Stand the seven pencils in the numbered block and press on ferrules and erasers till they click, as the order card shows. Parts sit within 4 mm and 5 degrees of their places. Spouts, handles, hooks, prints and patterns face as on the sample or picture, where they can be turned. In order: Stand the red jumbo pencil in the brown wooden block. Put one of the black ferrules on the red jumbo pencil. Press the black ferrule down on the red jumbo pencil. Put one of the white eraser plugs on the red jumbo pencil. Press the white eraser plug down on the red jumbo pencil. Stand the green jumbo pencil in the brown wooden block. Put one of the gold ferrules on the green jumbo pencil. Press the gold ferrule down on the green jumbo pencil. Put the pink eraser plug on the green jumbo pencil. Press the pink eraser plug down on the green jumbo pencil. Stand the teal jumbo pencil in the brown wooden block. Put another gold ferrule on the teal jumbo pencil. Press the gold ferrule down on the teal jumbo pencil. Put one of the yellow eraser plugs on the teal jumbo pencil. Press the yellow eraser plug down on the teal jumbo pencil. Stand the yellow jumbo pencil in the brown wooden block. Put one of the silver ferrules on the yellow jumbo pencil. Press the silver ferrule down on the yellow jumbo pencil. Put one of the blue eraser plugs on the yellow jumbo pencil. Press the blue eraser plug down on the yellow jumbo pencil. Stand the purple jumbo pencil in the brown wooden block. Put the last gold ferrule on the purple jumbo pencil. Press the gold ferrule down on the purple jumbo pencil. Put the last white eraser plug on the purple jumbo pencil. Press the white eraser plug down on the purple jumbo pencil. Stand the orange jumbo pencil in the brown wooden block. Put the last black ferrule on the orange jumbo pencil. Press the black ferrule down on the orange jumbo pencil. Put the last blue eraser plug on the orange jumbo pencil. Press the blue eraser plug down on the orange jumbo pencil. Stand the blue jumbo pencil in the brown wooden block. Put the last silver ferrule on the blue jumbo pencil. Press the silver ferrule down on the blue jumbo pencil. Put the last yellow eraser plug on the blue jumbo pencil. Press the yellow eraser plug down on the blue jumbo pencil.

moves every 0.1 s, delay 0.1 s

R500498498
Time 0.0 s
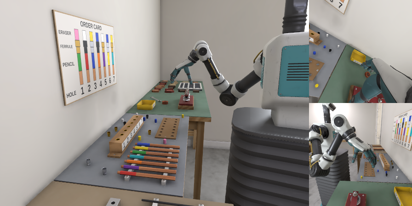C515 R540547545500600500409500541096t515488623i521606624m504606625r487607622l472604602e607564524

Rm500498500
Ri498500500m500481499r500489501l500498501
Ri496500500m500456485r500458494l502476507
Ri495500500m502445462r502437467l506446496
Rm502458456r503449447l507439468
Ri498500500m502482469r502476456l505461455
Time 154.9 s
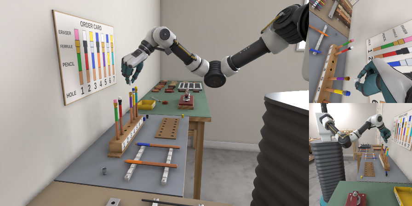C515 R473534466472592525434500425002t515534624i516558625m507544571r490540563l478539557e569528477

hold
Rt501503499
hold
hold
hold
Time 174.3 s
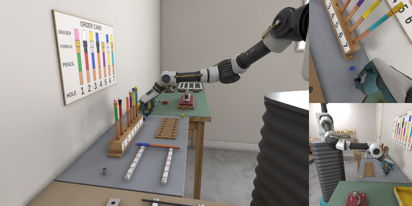C515 R489585516494598520406501467003t515535625i515561626m506544571r491540563l479540557e589527491

R490457489501502499500
R488454483501502498500
R487453479501503498500
R488453477501503498500
R490454476500504499500
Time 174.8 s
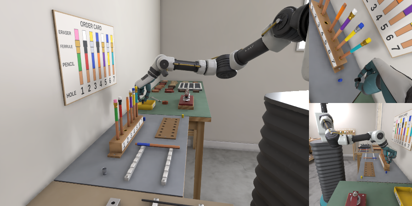C515 R483563509497598521404503471003t515535625i515561626m506544571r491540563l479540557e587521494

R491453476500505500500
R492453475501505500500
R493454473501506500500
R493460469501506501500
R493470463500505501500
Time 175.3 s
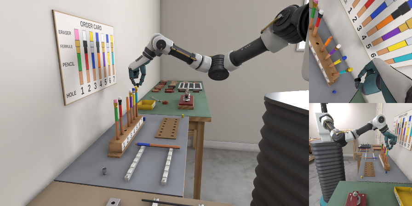C515 R478539496499597523402503481003t515535625i515561626m506544571r491540563l479540557e576522488

R492480457500504501500
R492489452500504501500
R492496449499504501500
R493499449499504501500
R494502452500503501500
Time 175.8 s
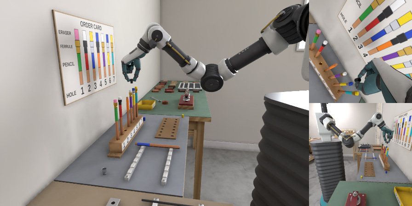C515 R473532471499598522401501489003t515535625i515561626m506544571r491540563l479540556e562531467

R495506457500503501500
R497510468
R499513482500501500500
R500511493
hold
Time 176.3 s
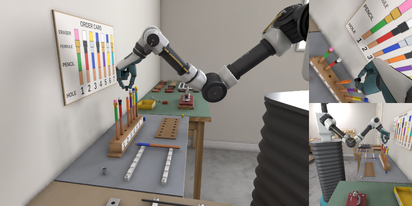C515 R470537454499598521400500493003t515535625i515561626m506544571r491540563l479540556e558537446

hold
hold
hold
hold
hold
R502498499
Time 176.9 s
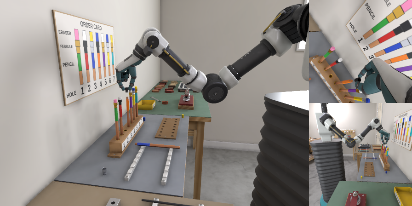C515 R470538454499598521400500493003t515535625i515561626m506544571r491540563l479540556e558538446

hold
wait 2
R502504499
R502510499
R502511500
R502508500
